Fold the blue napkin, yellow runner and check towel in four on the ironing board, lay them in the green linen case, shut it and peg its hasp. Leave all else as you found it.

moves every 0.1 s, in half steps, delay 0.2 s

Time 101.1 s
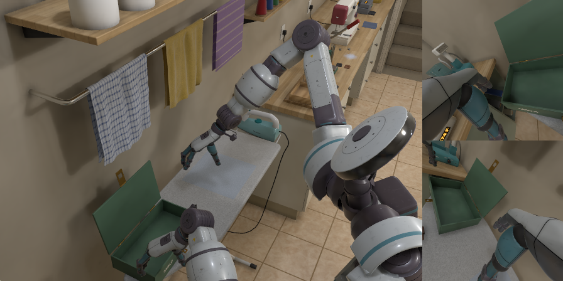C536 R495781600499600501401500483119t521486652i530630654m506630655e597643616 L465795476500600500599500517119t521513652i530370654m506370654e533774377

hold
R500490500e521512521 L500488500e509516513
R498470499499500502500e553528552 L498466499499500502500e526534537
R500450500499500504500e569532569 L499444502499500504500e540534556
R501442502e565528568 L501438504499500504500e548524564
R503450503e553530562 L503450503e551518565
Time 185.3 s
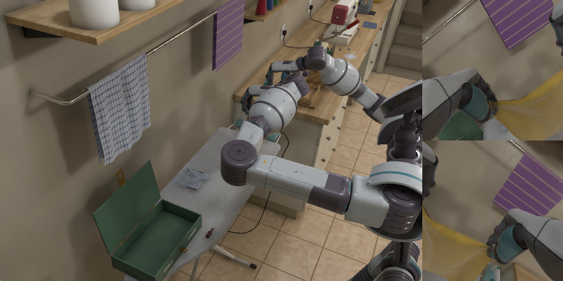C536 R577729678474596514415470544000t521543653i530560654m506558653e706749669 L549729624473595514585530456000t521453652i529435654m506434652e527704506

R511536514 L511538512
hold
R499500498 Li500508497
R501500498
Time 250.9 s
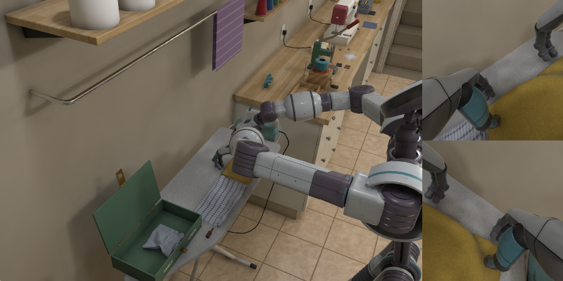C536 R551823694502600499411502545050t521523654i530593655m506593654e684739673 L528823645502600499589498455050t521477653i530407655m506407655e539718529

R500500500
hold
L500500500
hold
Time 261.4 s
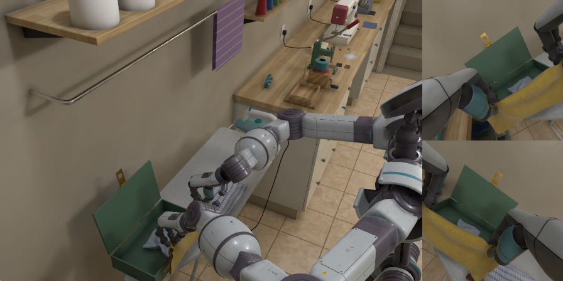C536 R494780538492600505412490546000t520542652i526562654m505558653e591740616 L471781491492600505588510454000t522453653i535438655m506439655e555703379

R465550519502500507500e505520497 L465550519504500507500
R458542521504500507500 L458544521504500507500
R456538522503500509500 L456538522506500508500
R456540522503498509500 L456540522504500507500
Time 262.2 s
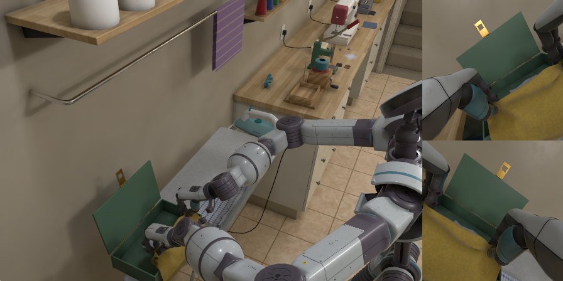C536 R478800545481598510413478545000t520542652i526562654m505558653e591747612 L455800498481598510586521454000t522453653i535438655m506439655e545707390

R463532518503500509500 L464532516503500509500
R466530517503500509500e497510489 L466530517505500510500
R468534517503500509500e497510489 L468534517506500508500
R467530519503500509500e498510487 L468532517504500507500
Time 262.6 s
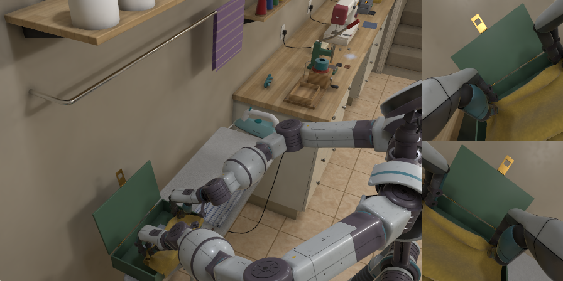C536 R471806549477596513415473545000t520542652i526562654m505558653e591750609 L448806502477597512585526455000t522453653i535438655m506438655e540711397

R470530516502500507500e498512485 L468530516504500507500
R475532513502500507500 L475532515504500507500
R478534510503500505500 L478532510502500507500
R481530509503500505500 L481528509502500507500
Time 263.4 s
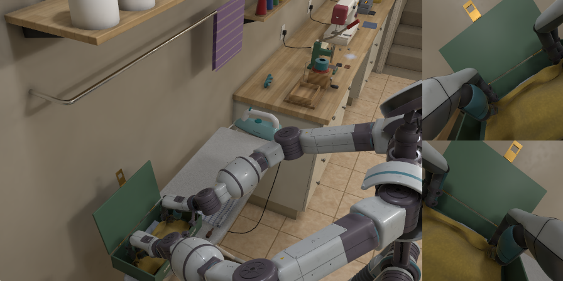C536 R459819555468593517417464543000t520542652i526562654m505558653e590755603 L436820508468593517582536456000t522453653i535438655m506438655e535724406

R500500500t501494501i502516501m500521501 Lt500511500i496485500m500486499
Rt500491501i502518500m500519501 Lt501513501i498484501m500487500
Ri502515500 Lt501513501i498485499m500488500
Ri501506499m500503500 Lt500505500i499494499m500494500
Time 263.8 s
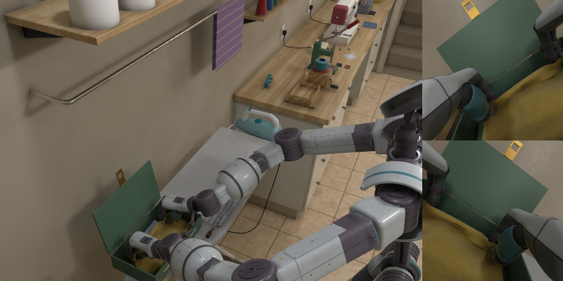C536 R458820556467593517418463543005t522543652i528568655m506570654e590756602 L435821508467593517582537456003t521454652i531431655m506430654e535725407

Rt500499500i500501500 Lt500501500i500499499m500497500
Ri500499500
hold
hold
hold
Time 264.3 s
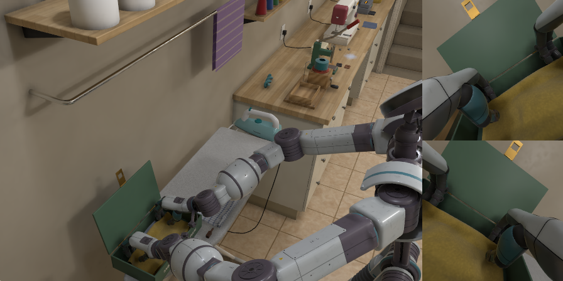C536 R458821556467593517418463543026t522535653i530581654m506581654e590756602 L435821508467593517582537456025t521465653i530419654m506419654e535726406

R502484499499500498500 L502486499501500498500
R507468496497500495500e496478513 L507468496499500496500
R512450495498500493500e495468517 L510450495497500495500
R515446492496500493500e497470518 L515444492496500493500
R519444491497500491500e499472518 L519442491497500491500
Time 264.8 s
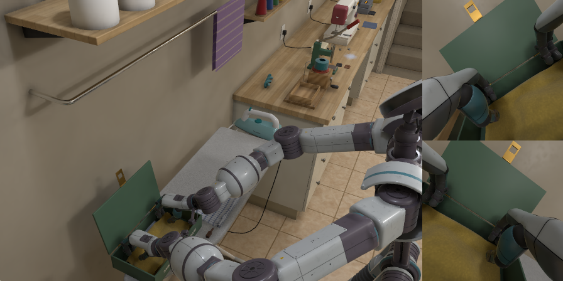C536 R459816555469594516417465544025t522535653i530581654m506581654e589754604 L436816508469593517583536456025t521465653i530419654m506419654e535723405

R522440490497500491500e498470520 L522440488495500490500
R532436483495500490500e499468523 L532436483495500490500e514438475
R546436478493500488500t500498500i500502500m500503500e503470526 L546434478493500488500t500502500i500498500m500498500
R557440490495500488500t500494500i500506500m500506500e510472536 L557438490493500488500t500506500i500494500m500494500
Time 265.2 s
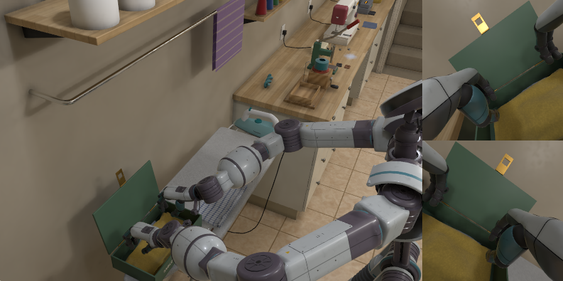C536 R464804553474596514415471545025t522535653i530581654m506581654e589748608 L440804506474596514584530455025t521465653i530419654m506419654e537713402

R564450511495500488500t500491500i500509500m500509500 L564450511493500488500t500509500i500491500m500491500e518482476
R567476549495500488500t500490500i500510500m500510500 L563474546495500490500t500510500i500490500m500490500
R563490582495500490500 L562492579495500490500
R563506604497500491500e564498592 L561504602494500492500e462492556
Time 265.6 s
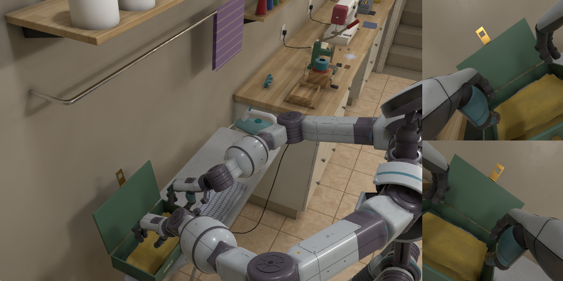C536 R476793552481598510413479545040t521528653i530588654m506588654e591742615 L452793505481598510587521455040t521472653i530412654m506412654e541704395

R563508611497500491500e571494592 L561506610496500493500e458490569
R565506611496500493500e577492590 L562504608496500493500e459492573
R568504608496500493500e583494585 L563504604496500493500e459494580
R568506606496500493500e585492580 L565506603497500495500e460496584
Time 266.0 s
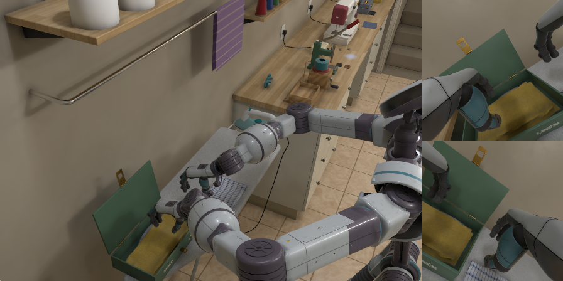C536 R488794570486599508412484546050t521523653i530593654m506593654e604742633 L464794522486599508587516454049t521477653i530407654m506407654e535703405

R566508607497500491500e587492572 L563506604497500495500e463496587
R563508609496502493500e588488568 L562506606496500493500e466498592
R565508609496502493500e590486562 L562508608496500493500e468498599
R566510607496500493500e593486559 L563510604496500493500e472500602
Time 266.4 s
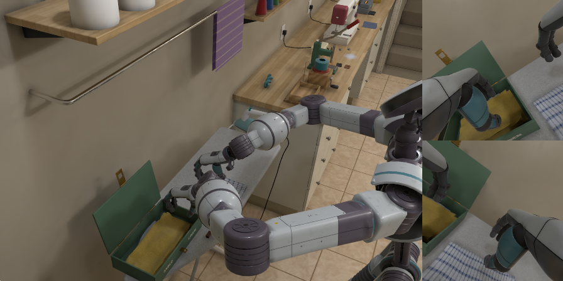C536 R504795595491599505412490546050t521523653i530593654m506593654e622741650 L479795546491599505588511454050t521477653i530407654m506407654e527702422

R563506604496500493500e589486552 L561504602497502495500e476498599
R553504587498500493500e576486539 L551502586497502495500e485500585
R541504565497500495500e557490527 L539504564e491502566
R521502534 L519502533
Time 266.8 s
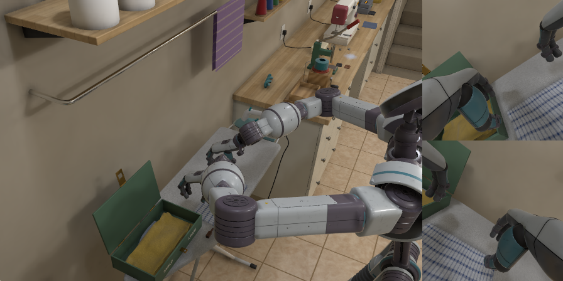C536 R518796616495600502412495546050t521523653i530593654m506593654e641738662 L492796568495600502588505453050t521477653i530407654m506407654e521702442

L508504509501500498500
R499500498
hold
hold
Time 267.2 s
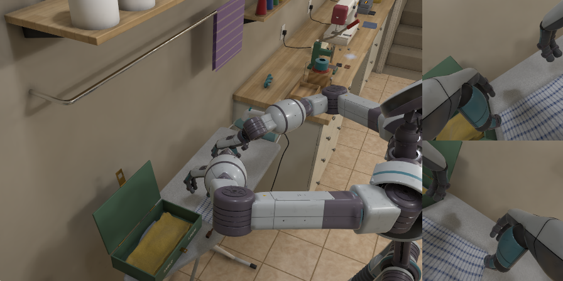C536 R522797623497600501411497546050t521523653i530593654m506593654e649737666 L496797574497600502589504454050t521477653i530407654m506407654e520703452

hold
L501500502
R501502502 L499500502
R500502500
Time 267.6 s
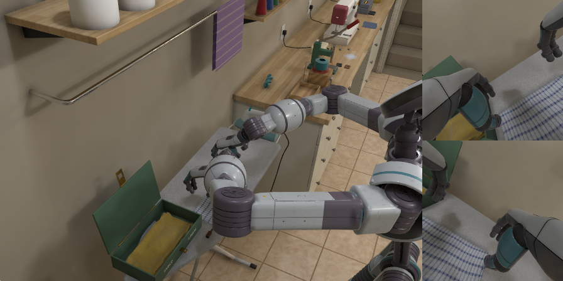C536 R522797623497600501411497546050t521523653i530593654m506593654e649737666 L496797574497600502588504453050t521477653i530407654m506407654e520703451

hold
hold
hold
R493520502499500498500 L497522503498498499500
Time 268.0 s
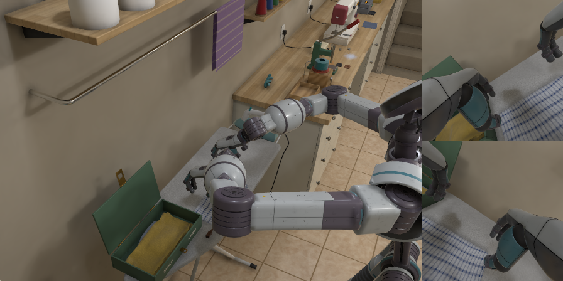C536 R522797623497600501411497546050t521523653i530593654m506593654e649737666 L496797574497600502588504453050t521477653i530407654m506407654e520703451

R486544504499498496500 L493546504497498497500
R477568508498498493500 L488570505497498495500e497532524
R472574508497498495500 L486574506497498495500e496534526
R477570506497498497500 L488570505497498495500e499534525
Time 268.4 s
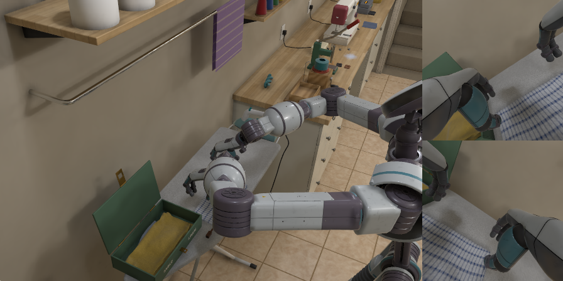C536 R521803623499600501411499546050t521523653i530593654m506593654e648739665 L496803574499600500589501454050t521477653i530407654m506407654e520705453

R489564503499498498500 L493566502e498536520
R495548503 L497548503500498500500e500528515
R501546498 L502544501e501526511
R500536500 L501536498
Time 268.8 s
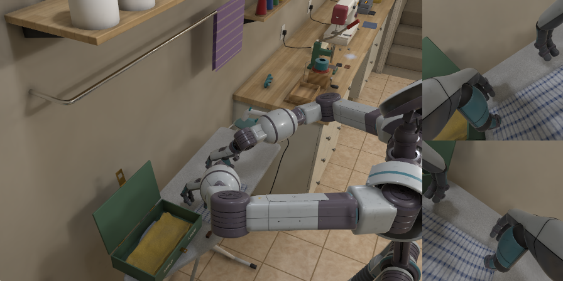C536 R516817625502600499410502545050t521523653i530593654m506593654e644744662 L493817576502600499589498455050t521477653i530407654m506407654e519712458

R498524499 L498524499
R500516500 L500516500
hold
hold
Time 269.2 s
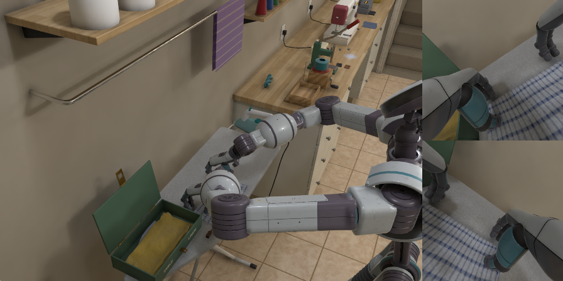C536 R516824624502600499410502544050t521523653i530593654m506593654e643748660 L493824575502600499590498456050t521477653i530407654m506407654e519717460

hold
hold
hold
R498500499
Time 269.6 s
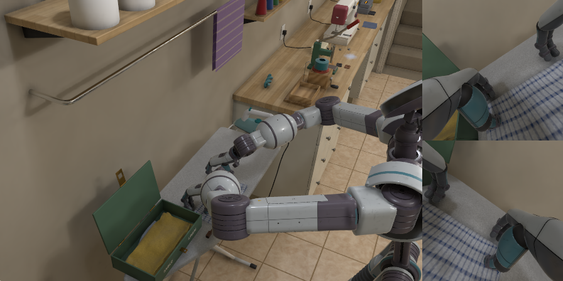C536 R516824625502600499410502544050t521523653i530593654m506593654e643748660 L494824576502600499590498456050t521477653i530407654m506407654e519717460

L499500498
R499498498
hold
hold
hold
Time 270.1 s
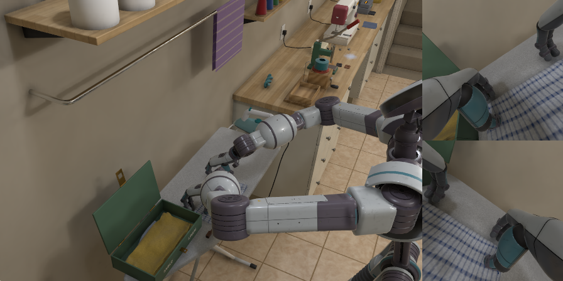C536 R516824624502600499410502545050t521523653i530593654m506593654e643748660 L493824575502600499590498456050t521477653i530407654m506407654e519717460

R500502500 L499502502
R500506500 L500504500
R500508500 L500506500
R500508500 L500508500
R500506500 L500508500
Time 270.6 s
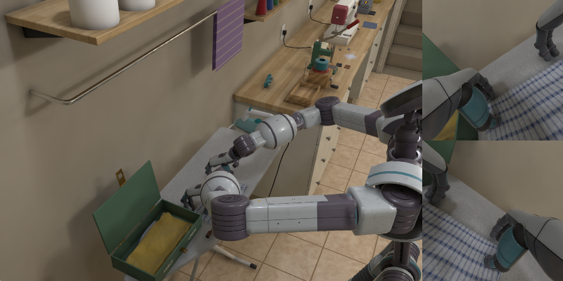C536 R516824624502600499410502545050t521523653i530593654m506593654e643748660 L493825575502600499590498456050t521477653i530407654m506407654e519717460

R500508500
R502508501t500504500i500497500m500496500 L502508499t500496500i500503500m500503500
R504508499t500506500i500496500m500495500 L503508497t500494500i500504500m500505500
R507508498m500495500 L505508497
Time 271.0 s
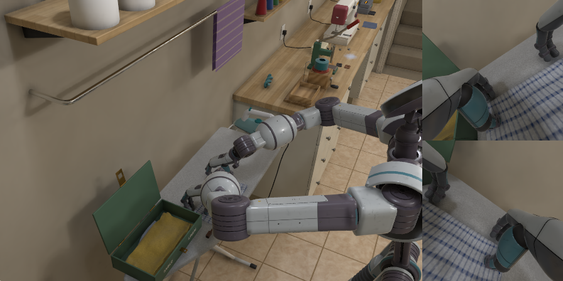C536 R516825624502600499410502545050t521523653i530593654m506593654e643749659 L493825575502600499590498456050t521477653i530407654m506407654e520718460

R507508498i500495500m500495500 L505508497i500504500m500505500
R504508499t500504500i500496500m500495500 L505506497t501496500i500504500m500505500
R504506499t500503500i500495500m500495500 L505506497t501496500i500504500m500505500
R507506498t500503500i500495500m500495500 L505506497i500504500m500505500
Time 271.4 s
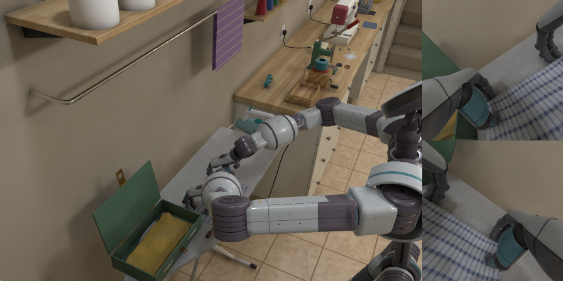C536 R517825624502600499411502545041t521528653i530590654m506587654e644749660 L494825575502600499590498456041t520472653i530410654m506412654e520718460

R507506498t500504500i500495500m500495500 L506506495t501497500i500504500m500505500
R507506498t500503500i500495500m500495500 L506506495t501497500i500504500m500505500
R507506498t500503500i500495500m500495500 L506506495t500497500i500504500m500505500
R507506498t500503500i500495500m500495500 L507506498t500497500i500504500m500505500
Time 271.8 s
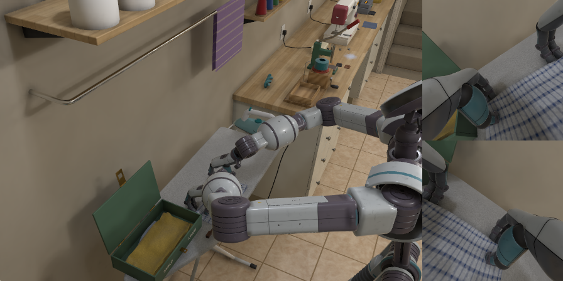C536 R518825623502600499411502545033t521531653i530586655m506582655e645749660 L495825574502600499590498456033t521469653i530413654m506418654e520718459

R507506496t500503501i500494500m500495500 L507506498i500505500m500505500
R507506496i500494500m500495500 L507506496t500498501i500505500m500505500
R507508496t500503501i500494500m500495500 L506506495t501498501i500505500m500505500
R507508496t500504500i500494500m500494500 L507506496t501498501i500505500m500505500
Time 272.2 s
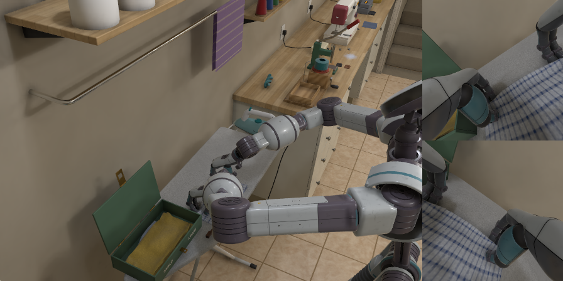C536 R519825623502600499411502545020t522536653i530579655m506575655e645749660 L497825574501600499590498456021t521464653i530419655m506425654e520718458

R507508496t500504500i500494500m500494500 L507508496t501497500i500505500m500505500
R507508498t500504500i500493499m500494499 L507508496t500497500i500505500m500505500
R507508498t500504500i500493499m500493499 L507508496t501498501i500505500m500506500
R507508496t500504500i500493499m500493499 L507508496t501498501i500506500m500506500
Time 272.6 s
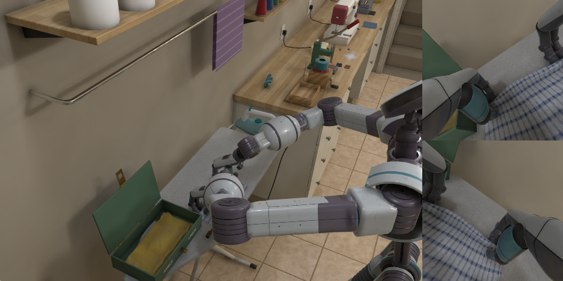C536 R521825622502600499411502545008t522542653i530573655m506569655e646749661 L498825573501600499590498456010t521458653i530425655m506431655e520719458

R509508497t499504500i500494499 L507508496t501497501i500506500m500506500
Rt499504500i500493499 L506508495t500496500i500507499m500502499
Rt499503500i500498499m501498499 Lt500495500i500508499
Rt500509497i499491497m501494498 Lt500499500i500508499
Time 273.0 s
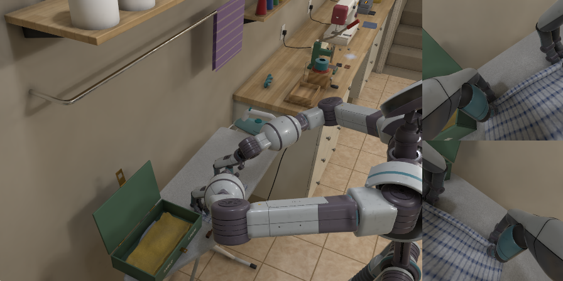C536 R522825622502600499410502545000t522545653i530568655m505564655e647750661 L499825573501600499590498456002t521455653i530429655m506435656e520719457

Rt501519493i499485494m501491496 Lt501491497i499509497m501507497
Rt502526490i499480492m501488495 Lt502481493i499515494m501511496
Rm501489494 Lt503472489i499519491m501513494
R504508499 L502508499
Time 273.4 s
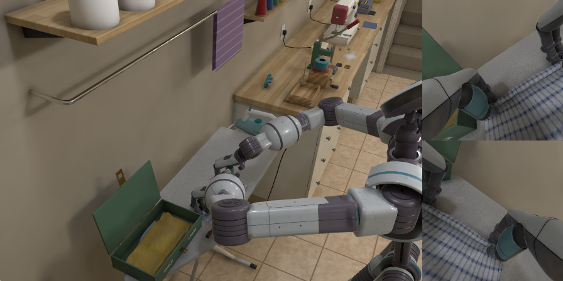C536 R522825621502600499410502545000t522547653i530568655m506563656e647750661 L499825573501600499590498456000t521454654i530433656m506435656e520719457

R507500498 L505500497
R509490497 L509490497t502474490
R510478495 L512478495
R512468493 L512466493501502498500
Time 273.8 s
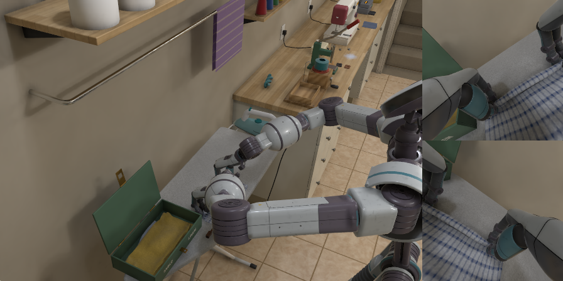C536 R522825621502600499411502545000t524547654i533567655m506562655e648750661 L500825572501600499590498456000t522453653i532433655m505437655e520719457

R513456491 L513456491e500470485
R515448492 L512448493e500464485
R512434493 L514436496500500500500e502460486
R511426497 L512424495e503458482
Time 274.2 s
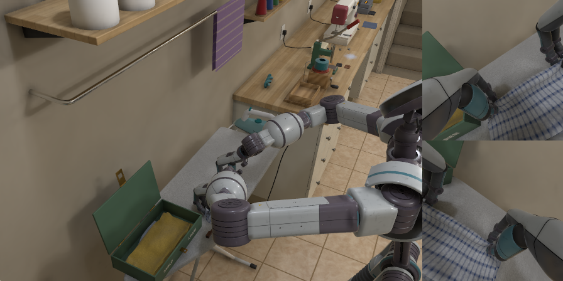C536 R525819620502600499411502545000t524548653i533566655m506561654e649747663 L502819571502600499589498455000t523452653i533433655m505438655e520715453

R510420495 L512420495500500500500e504456480
R512422493500500500500 L512420493500500500500e503456482
R511420493 L512420495e503456482
R510420495 L512422495500500500500e505458485
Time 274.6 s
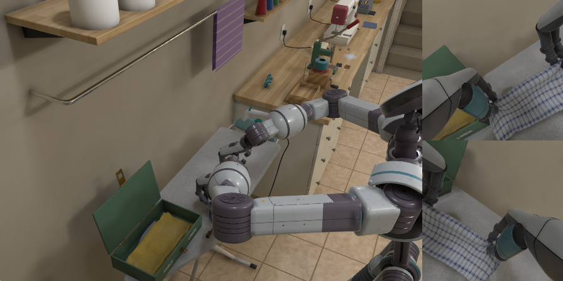C536 R527802619501600499410501545000t524548653i533566655m506561654e651740665 L505803570501600500589499455000t523452653i533433655m505438655e520706449

R510434495 L507434496
R507452496500500500500 L505450497
R503476497 L504476499498500499500
L502492501
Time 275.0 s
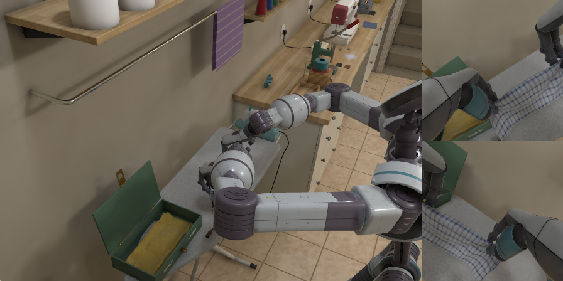C536 R529788618500600500411500545000t524548653i533566655m506561654e652734667 L507788569501600500589500455000t523452653i533433655m505438655e521698446

hold
hold
R500500500
hold
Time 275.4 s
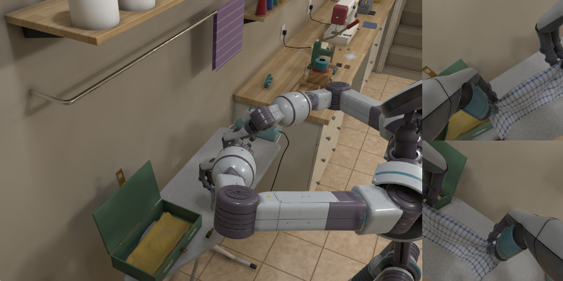C536 R530783617500600500410500545000t524548653i533566655m506561654e652733668 L507783569501600500590499455000t523452653i533433655m505438655e521696445

hold
hold
hold
hold
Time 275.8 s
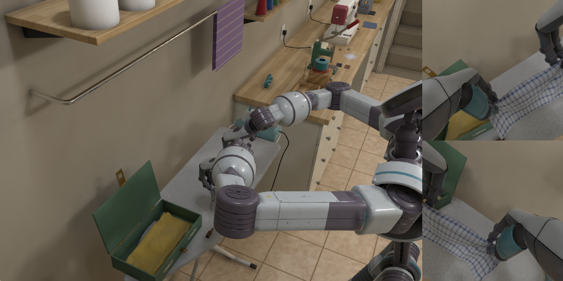C536 R530783617500600500410500545000t524548653i533566655m506561654e652732668 L508783569501600500589499455000t523452653i533433655m505438655e521696445

hold
hold
hold
hold
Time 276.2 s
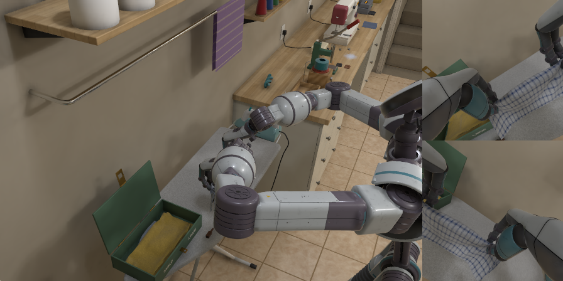C536 R530783617500600500410500545000t524548653i533566655m506561654e652733668 L507783569501600500589499455000t523452653i533433655m505438655e521696445

hold
hold
hold
R488496476e477494493 L488496476
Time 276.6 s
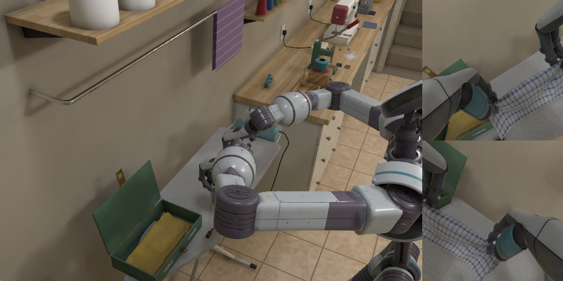C536 R530783617500600500410500545000t524548653i533566655m506561654e652733668 L507783569501600500589499455000t523452653i533433655m505438655e521696445

R476492449e453494484 L476492449
R463488422e431498471 L463488422e520494420
R457486408e420502461 L457488406e526494407
R455486399e413504455 L455486401502500501500e532498399
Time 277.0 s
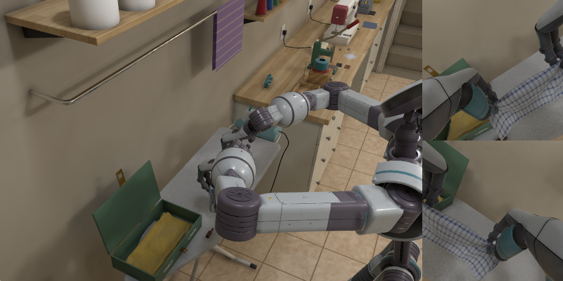C536 R528782613500600499410501545000t524548653i533566655m506561654e647732666 L505782565500600499589499455000t523452653i533433655m505438655e522696440

R455492399502500501500e411506450 L455492399e535506398
R456496397503500503500e410508444 L452496396501500502500e541510397
R453496392503500505500e411506436 L451496393501500504500e547512397
R452498388503500505500e411506429 L450498389503502505500e553514401
